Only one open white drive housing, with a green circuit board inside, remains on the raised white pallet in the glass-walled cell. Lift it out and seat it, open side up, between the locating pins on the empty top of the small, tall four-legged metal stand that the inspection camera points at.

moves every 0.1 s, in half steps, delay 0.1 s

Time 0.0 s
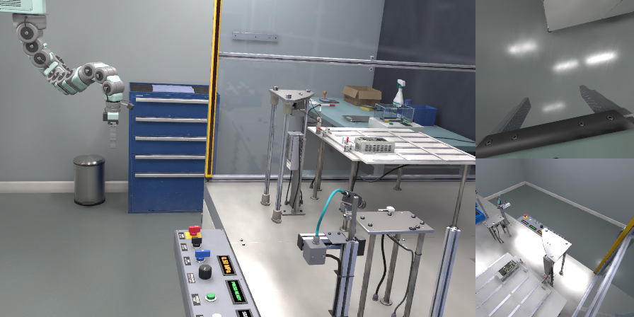C516 R368655811500600500522500402110e320588836

hold
R500496500
R500482500e500482500
R500466500e500466500
R502452501e500454500
R500448500e500452500
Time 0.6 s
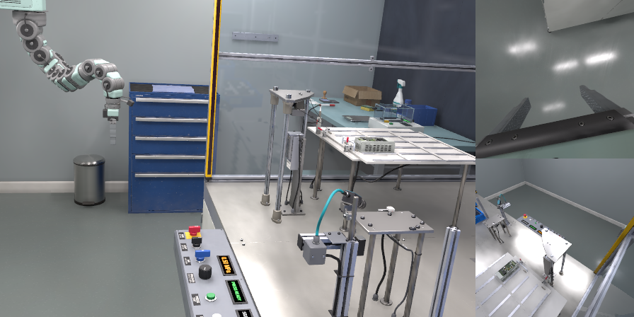C516 R368649811500600500522500402110e320582836

R500452500e500456500
R500462500e502462501
R500466500e500464500
R500462500e500460500
R500460500e500460500
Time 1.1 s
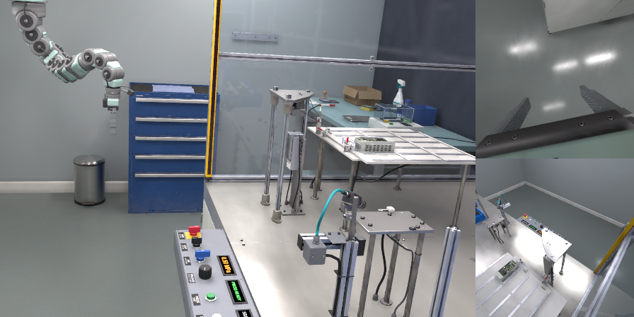C516 R368636811500600500522500402110e320571836

R500470500e500466500
hold
R500498500
hold
hold
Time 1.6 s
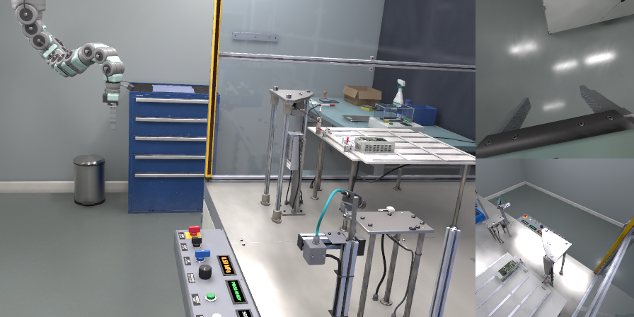C516 R368634811500600500522500402110e320567836

hold
R502488487
R501474474500502500500e515476501
R504460460499508497500e523462502
R503454451499514497500e524458496
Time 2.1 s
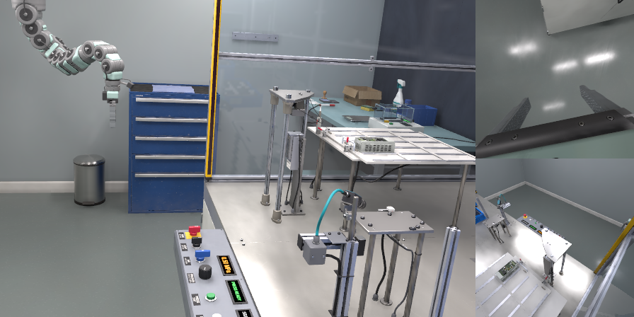C516 R368629806501600500519500402110e323563836

R504444440498522495500e522454486
R500438429499528493500e518448475
R498434426497534492500
R498430424498536490500
R495434427498538490500
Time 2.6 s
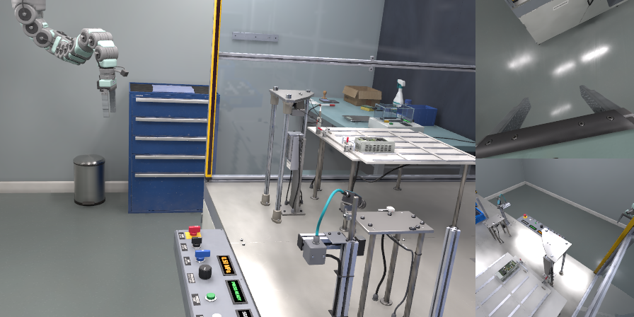C516 R369613788507600498493499400110e328549829

R492434423498538490500
R493436426500536491500
R491436425499534493500
R491440431497528492500e503430470
R490450442498522495500
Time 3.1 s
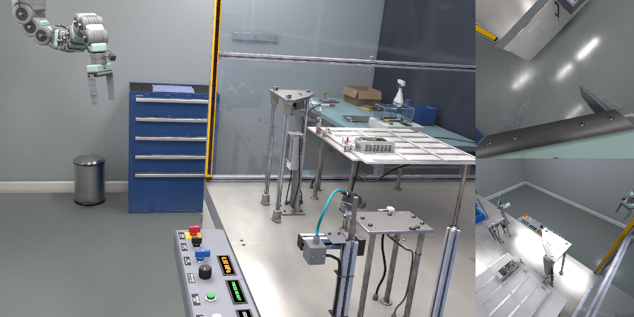C516 R367596769514599494462500408110e329532819

R489460457499514497500
R492470465499508497500
R495486482
R499494493498502499500
Re505468509
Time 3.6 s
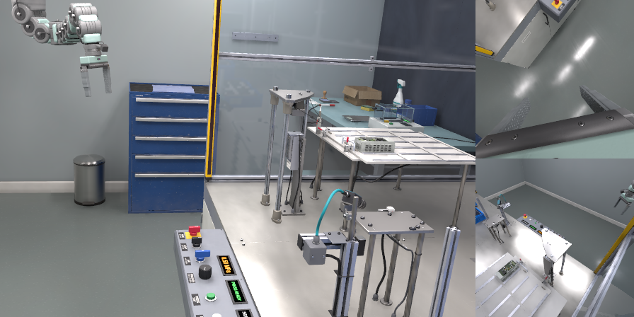C516 R365590761515599492455500411110e328525814

hold
Re504466506
Re505468504 B500498501
Re505468504 B501495501
Re502468505 B502491502
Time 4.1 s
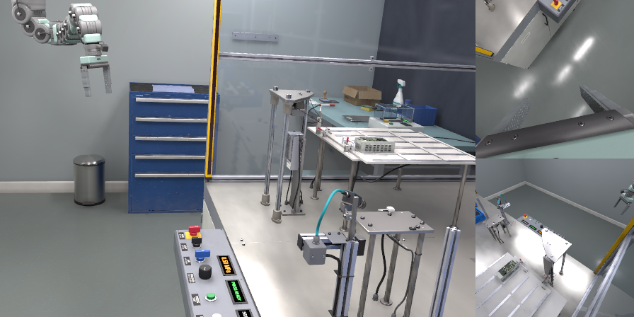C516 R365590761515599492455500411110e329525814

Re503468504 B503488503
Re503468504 B504484505
Re503468504 B504481506
Re503468504 B505477506
Re503468504 B506474507
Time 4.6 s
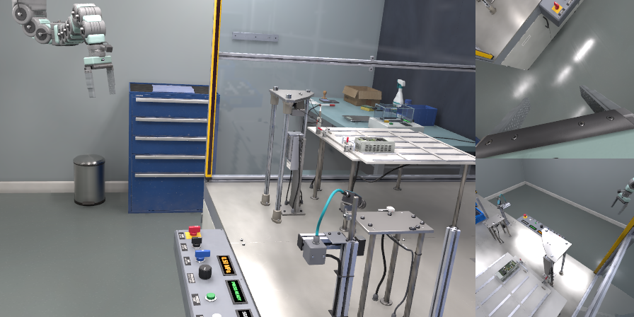C516 R373590754515599492457500410110e334525808

R501498498 B507470508
Re503468504 B507467509
Re503468504 B508464510
Re503468504 B509461511
B509458511
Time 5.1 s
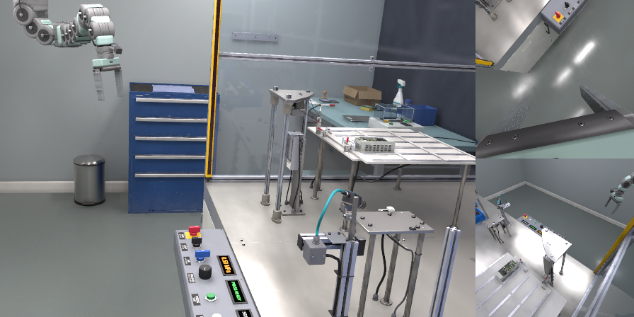C516 R384590743515599493460500408110e345525794

B510456512
B511453513
B512450514
B512447514
B512444515
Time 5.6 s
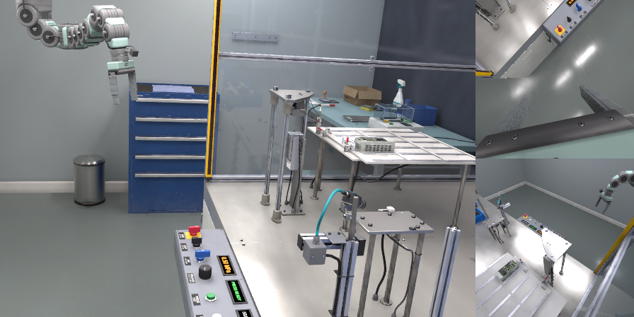C516 R403590727516599494464500407110e361525776

B513442516
B514440517
B515438517
B515436517
B515435518
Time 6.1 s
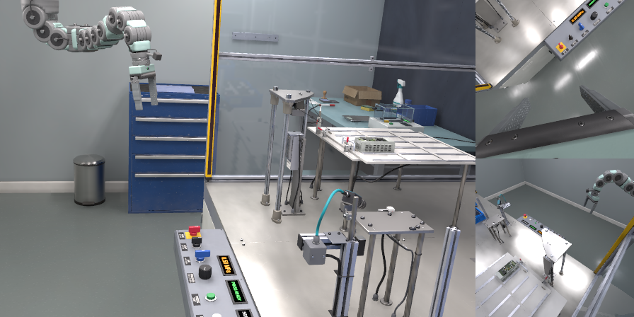C516 R428590708516599495470500404110e383525755

B516433519
B516431519
B516430519
B516429519
B517428520
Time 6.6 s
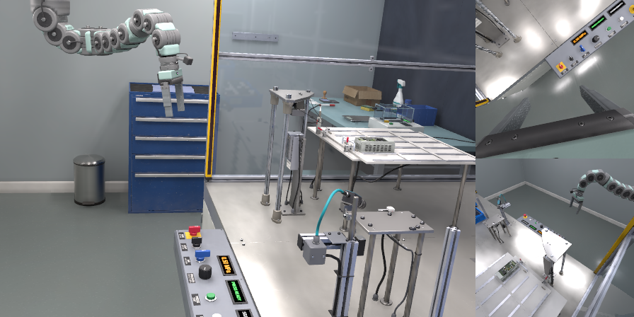C516 R457590689516599496477500403110e409525732

B517427520
B517427520
B518426520
B518426521
Re502468505 B517426521
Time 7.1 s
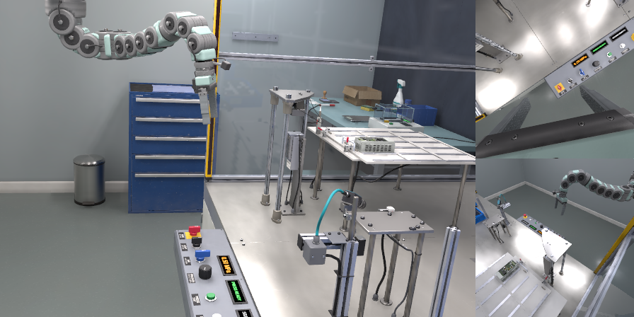C516 R490590671517599497485500401110e439525710

B517426520
Re502468505 B517426520
Re502468505 B518426520
Re502468505 B517427520
Re502468505 B517428520
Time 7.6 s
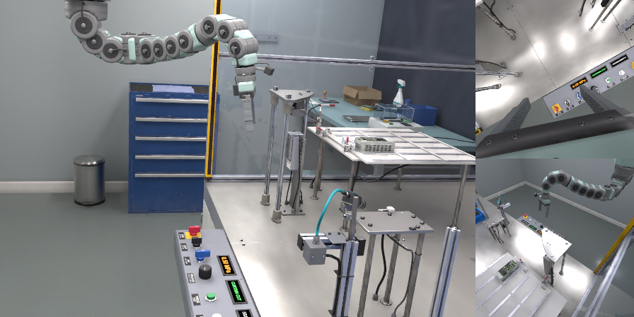C516 R524590656517599498493500400110e470525691

Re500468504 B517429520
B517430519
B516431519
Re500468504 B515432519
B515434518
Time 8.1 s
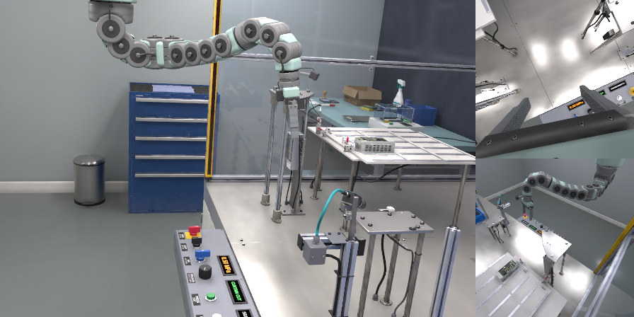C516 R558590644517599500500500400110e501525674

B515436517
B515438517
B514440517
B513442516
B513444515
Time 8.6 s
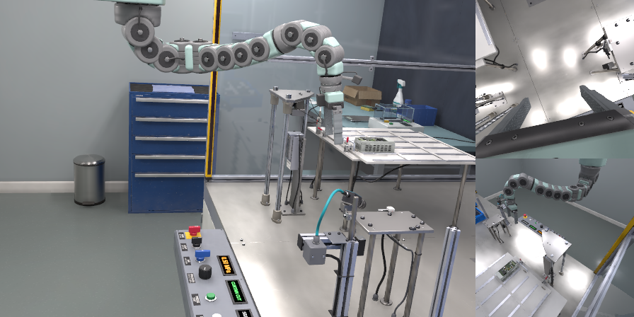C516 R591590634517599501507500400110e529525662

B512446515
B512449514
B511452513
B510455512
B509457512
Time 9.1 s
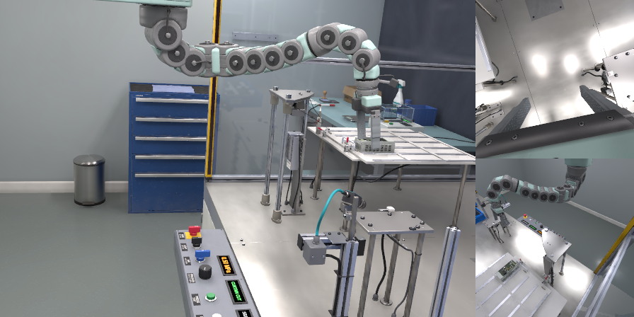C516 R613590629517599502512500401110e553525653

B509460511
B508464510
B508467509
B507470508
B506473507
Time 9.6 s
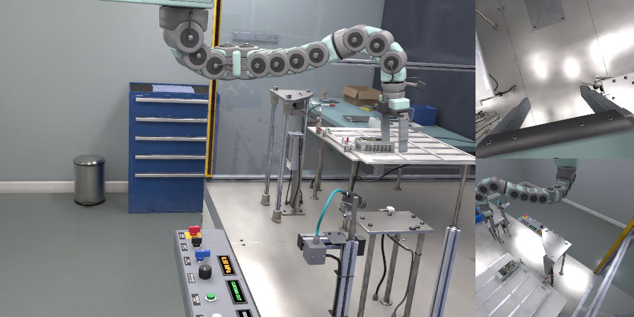C516 R631590626517599502515500401110e570525648

B505477507
B504480506
B504484504
B503487503
B502491503
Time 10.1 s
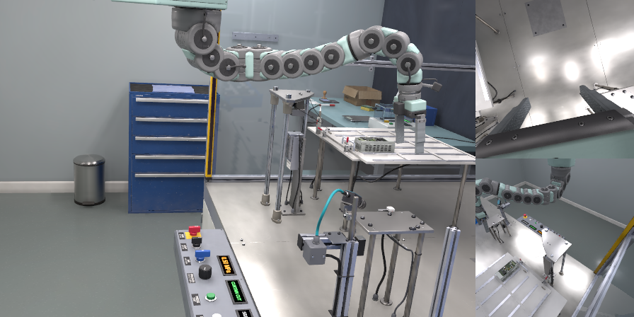C516 R640590624517599503517500402110e579525645

B501494502
hold
hold
hold
hold
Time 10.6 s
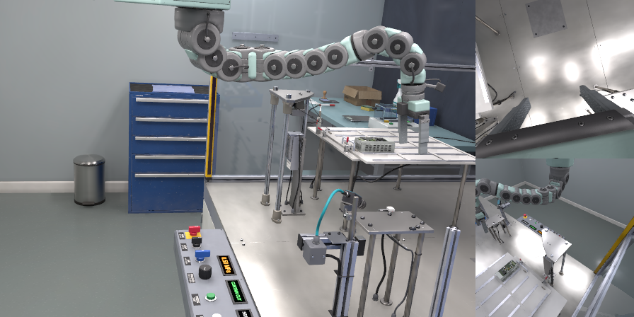C516 R641590624517599503518500402110e580525645

R502498519
R504498542
R506498567
R503500581
R503500597
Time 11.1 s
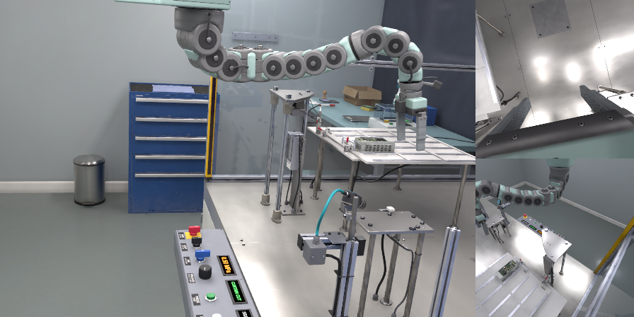C516 R642589637517598503518500402110e580526653

R503500606
R501498609
R498498612499498502500
R496500611
R496500611
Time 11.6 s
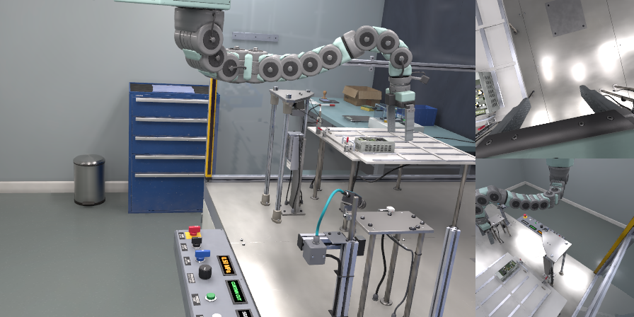C516 R642589665516599502518499402110e578529673

R494500610502498501500
R492500611
R488500609
R486500609
R484500608
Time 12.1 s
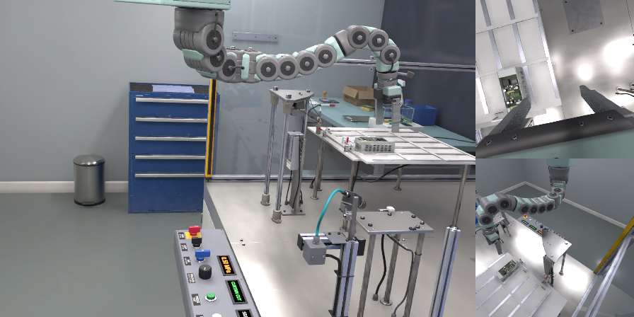C516 R639589694516599503519500402110e575529691

R481502606500498500500
R480502594
R481502582
R484500561
R487500541
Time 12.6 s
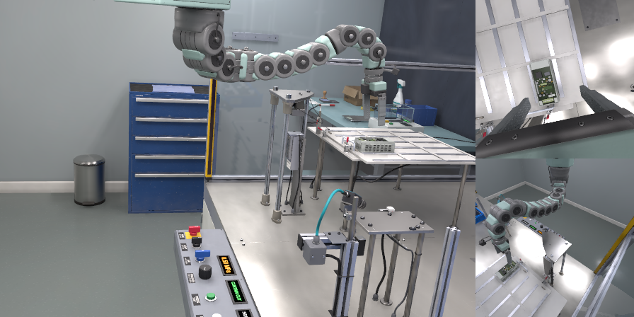C516 R634589718516599503520500402110e571529706

R495500520
hold
Re487440518
hold
R499502502
R505512503
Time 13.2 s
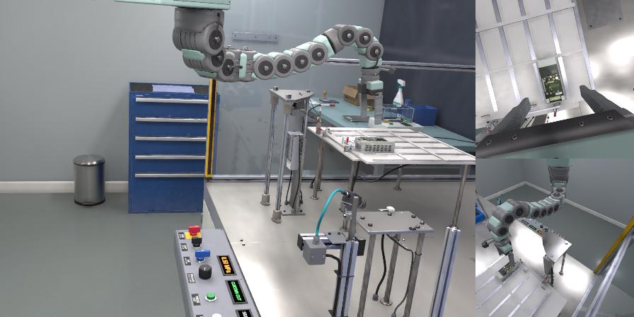C516 R633589720516599503520500402110e570529707

R513524506501500498500
R519534507502500496500
R523542508503500495500
R527548508502500492500
R527552508502500492500
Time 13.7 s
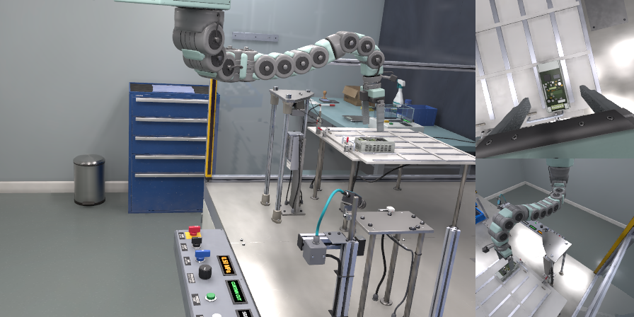C516 R639599722519598504520500402110e572533708

R522556506e498474513
R516556503
R506554507
R502550496
R501532498
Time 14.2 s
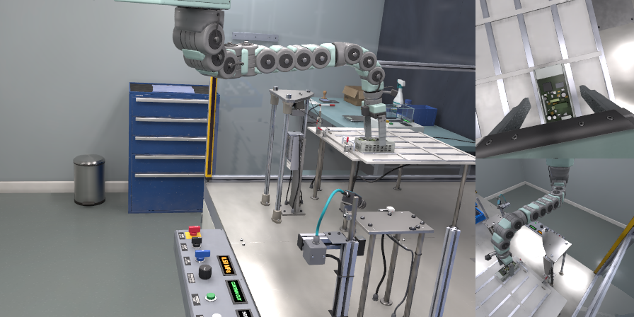C516 R642613723521598504520500402110e573533709

R500522500
R500512500
hold
R502500501
hold
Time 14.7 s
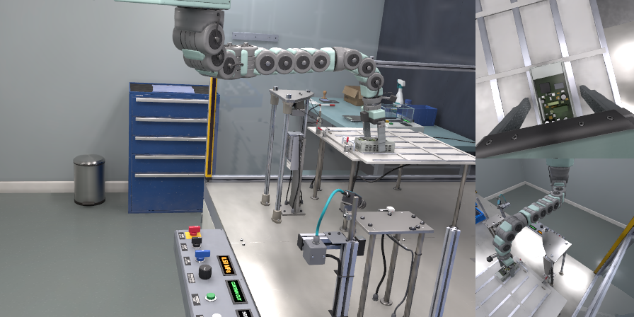C516 R642616723521598504520500402110e573535709

R500500500500500500460
R501500498500500500460
R500500500500500500460
R500500500500500500460
R500500500500500500460
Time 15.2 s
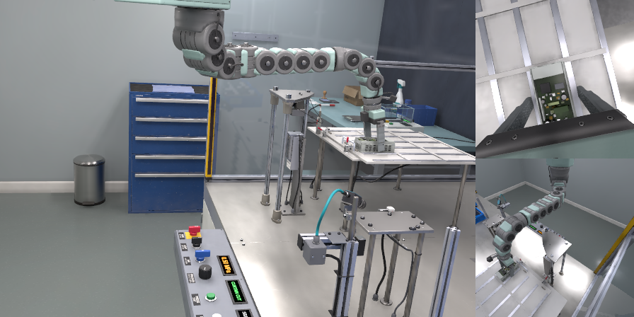C516 R642616723521598504520500402084e573535709

R500500500500500500460
R500500500500500500460
R500500500500500500460
R500500500500500500490
R500500500500500500490
R500500500500500500490
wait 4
R500486500
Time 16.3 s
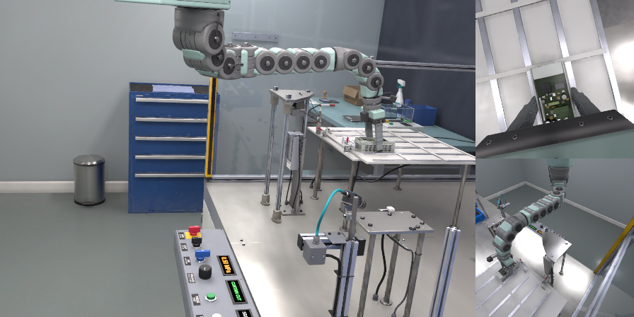C516 R642616723521598504520500402070e573535709

R500468500
R504446497
R502434490
R508430469
R516434443
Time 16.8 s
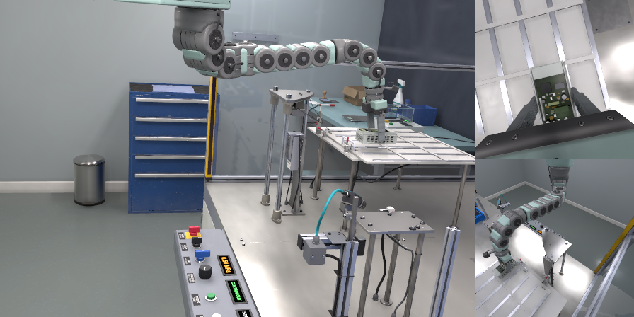C516 R643603720521598505520500402070e573528707

R521458415
R522484398
R519500390
R516504392
R512506395
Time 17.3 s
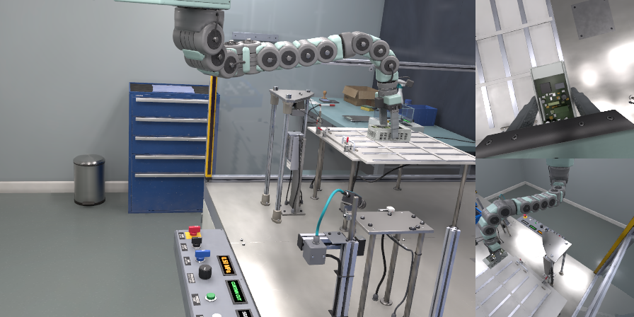C516 R648598692521598505520500402070e577525691

R509506392
R507506393
R503506391
R499506391
R496506392
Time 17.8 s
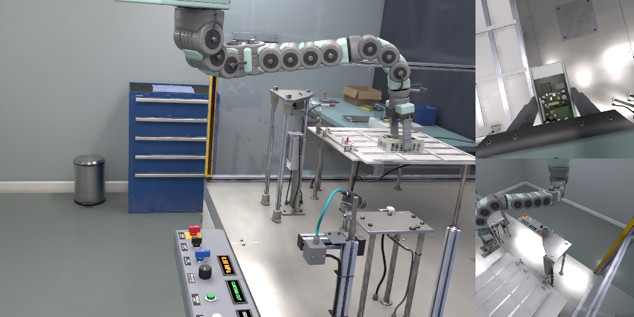C516 R649600666521598504520500402070e580526673

R492508392
R489508393
R485506396
R482506394
R477508394
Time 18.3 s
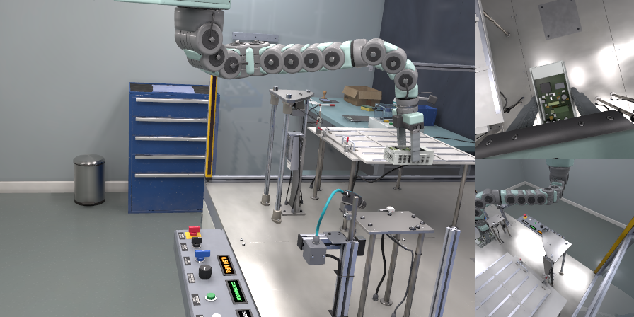C516 R646603638521598504520500402070e579527655

R473508394
R471506398
R468506399
R464508399
R459508399500498500500
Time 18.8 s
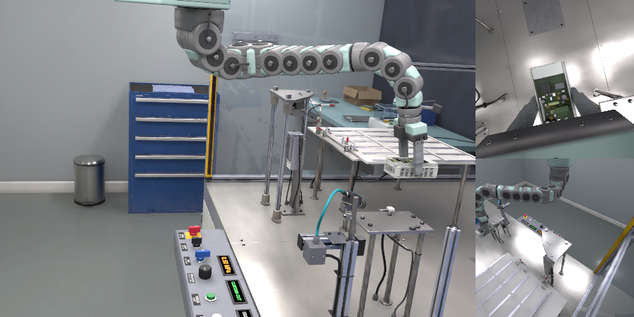C516 R638605611521598504520500402070e576528636

R457508400
R454506401
R451506403
R447508406
R445508410
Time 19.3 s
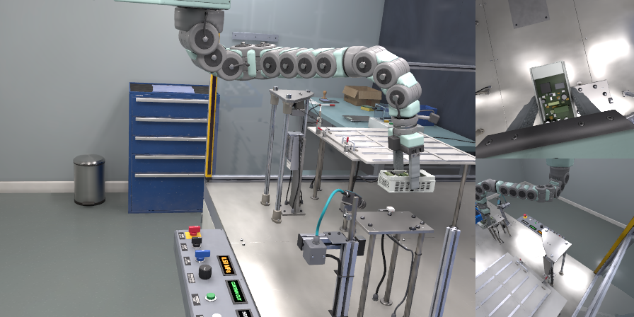C516 R626608585521598505521500402070e570529618

R445506414e471526440
R452506429
R457506442
R471502459
R477500469
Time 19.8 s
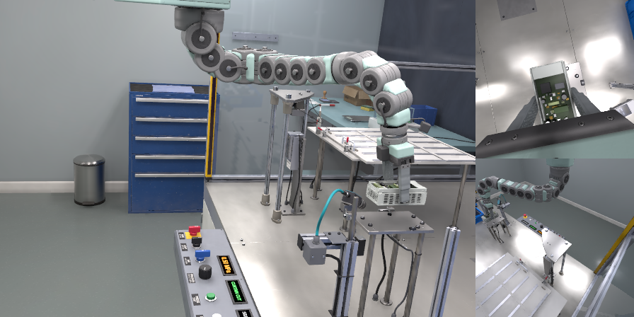C516 R614610567521598505521500402070e563533606

R490500484
hold
hold
hold
R502504496
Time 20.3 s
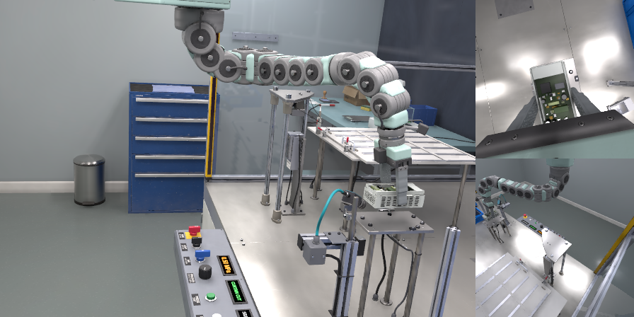C516 R612610565521598505521500402070e562534604

R503510495
R502514492500502500500
R502516490
R504518491
R505520494
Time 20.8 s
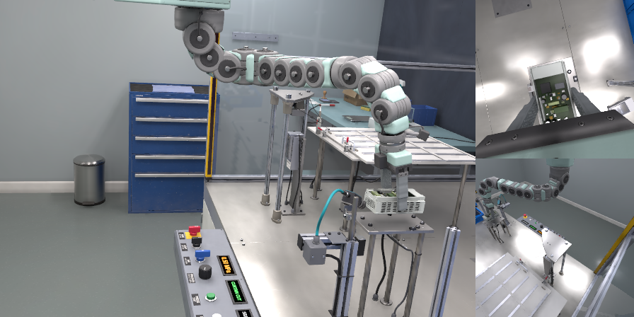C516 R613615563521598505520500402070e563535602

R503520495
R502518496
R501518498
R500516500
R500512500
